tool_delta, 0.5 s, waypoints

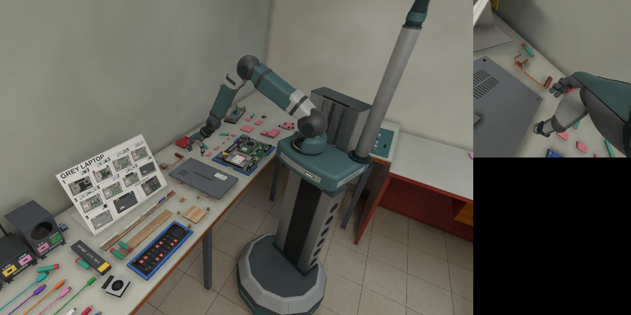R -180 848 1221, 1 100 -4, -82 4 56, 73, tips 15 3 124, 24 91 125, 6 91 125. Base. Camera 1737, 3 58 81, 100 -5 0

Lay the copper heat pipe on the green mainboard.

R619607511496506491501t500500500i500500500m500500500 B500500500
